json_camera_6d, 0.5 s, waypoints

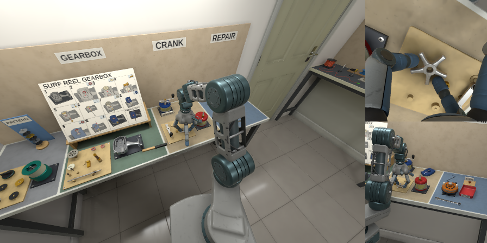R 16 48 836, 0 69 72, -100 6 -5, 38, tips 0 -29 157, 124 0 138, 0 28 157, -124 0 138. Camera 668, 0 -69 -72
{"arm": {"position": [0.016, 0.048, 0.836], "rotation": [0.081, 0.721, -0.688, -0.997, 0.060, -0.054], "gripper": 0.038, "thumb": [0.000, -0.029, 0.157], "index": [0.124, 0.000, 0.138], "middle": [0.000, 0.028, 0.157], "ring": [-0.124, 0.000, 0.138]}}

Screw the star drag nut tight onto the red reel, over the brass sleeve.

{"arm": {"position": [0.016, 0.048, 0.836], "rotation": [0.081, 0.721, -0.688, -0.997, 0.060, -0.054], "gripper": 0.019, "thumb": [0.000, -0.019, 0.157], "index": [0.123, 0.000, 0.138], "middle": [0.000, 0.018, 0.157], "ring": [-0.124, 0.000, 0.138]}}
